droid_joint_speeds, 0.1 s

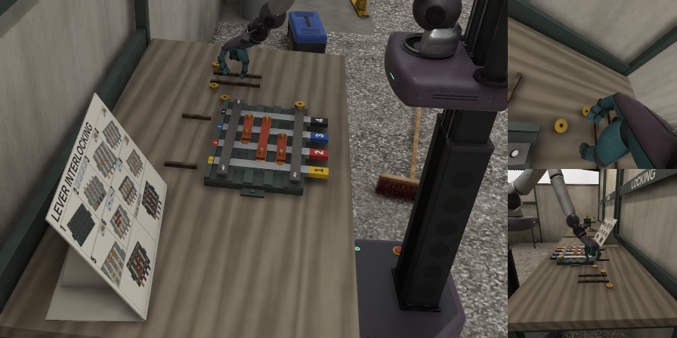R joints 18 55 -9 101 -8 -12 17, 555 -226 84, -1 0 -100, 87 -50 -1, 41, tips 15 19 124, 24 74 125, 7 75 125, -10 41 66, -21 40 59. Torso joints 844. Base. Camera 513 1410 951, -2 -80 -60, -100 -2 5

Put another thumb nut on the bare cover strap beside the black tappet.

[1.23, 0.47, 1.48, -0.69, -1.30, 0.71, -0.61, 0.57, 0.000, 0.000, 0.000, 0.000, 0.000, 0.000, 0.000, 0.000, 0.000, 0.000, 0.000, 0.000, 0.000, 0.000, 0.000, 0.000, 0.000, 0.000, 0.00]
